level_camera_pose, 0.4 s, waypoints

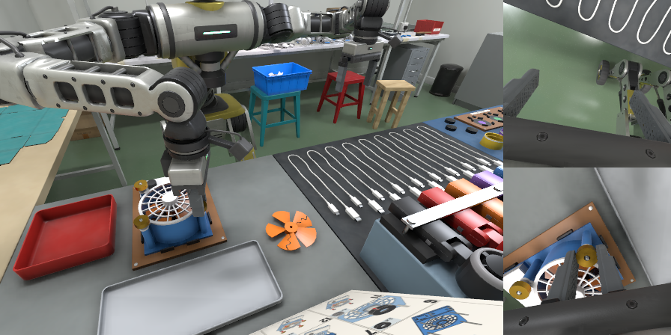R -97 330 323, 0 100 0, 5 0 -100, 23. L 318 251 763, 0 100 0, -88 0 -47, 110. Base. Camera 1223, 0 60 80, 100 0 0
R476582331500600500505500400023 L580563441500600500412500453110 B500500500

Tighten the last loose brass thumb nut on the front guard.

R476582331500600500504500400038 L579563441 B499500500
